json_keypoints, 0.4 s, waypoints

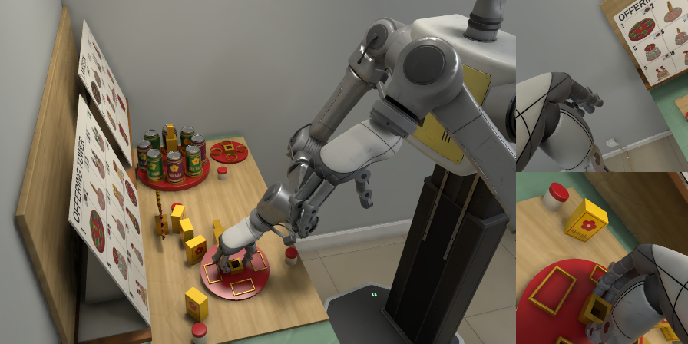R 574 -103 55, -3 -19 -98, 100 -10 -2, 32, tips 14 25 134, 26 74 136, 7 74 135, -11 43 71. L 572 240 515, 0 0 -100, -100 0 0, 104, tips 9 10 133, 25 -112 135, 7 -113 135, -11 -113 131. Base. Camera 907 649 948, -37 -72 -59, -90 43 4
{"right": {"points": [578.1, -79.8, 172.9, 548.0, -100.1, 55.5, 600.2, -105.1, 54.7], "thumb": [14.4, 25.5, 134.4], "index": [25.8, 74.0, 135.6], "middle": [6.7, 74.2, 135.2], "ring": [-10.7, 43.2, 71.1]}, "left": {"points": [572.2, 240.5, 635.1, 510.2, 240.4, 515.2, 633.9, 240.4, 515.0], "thumb": [8.8, 9.9, 133.1], "index": [24.9, -112.5, 134.8], "middle": [6.5, -112.6, 135.3], "ring": [-11.4, -113.2, 131.3]}, "base": [0.0, 0.0, 0.000]}

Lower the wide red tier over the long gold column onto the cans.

{"right": {"points": [577.9, -79.5, 172.7, 556.4, -100.6, 55.2, 591.5, -104.0, 54.7], "thumb": [16.1, 41.3, 130.4], "index": [24.8, 67.9, 133.7], "middle": [6.7, 68.8, 133.4], "ring": [-10.7, 43.2, 68.1]}, "left": {"points": [572.4, 240.6, 634.9, 510.4, 240.6, 515.0, 634.1, 240.5, 514.8]}}
